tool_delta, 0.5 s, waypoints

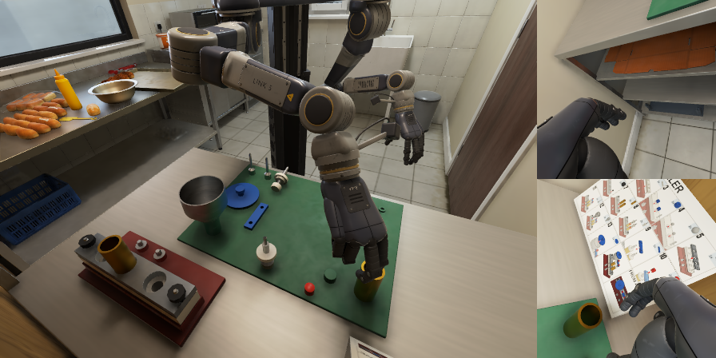R 124 359 240, -1 100 0, 27 0 -96, 54, tips 15 12 124, 24 81 125, 6 81 125, -10 40 66, -22 39 59. L 434 489 734, -2 100 9, -26 -9 96, 96, tips 15 12 123, 21 -106 124, 4 -106 125, -13 -107 122, -28 -104 102. Base. Camera 1321, -3 63 78, 100 6 0

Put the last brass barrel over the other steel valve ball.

R540513516500500500500t500500500i500501500m500500500r500500500l500500500 L500500500 B500500500
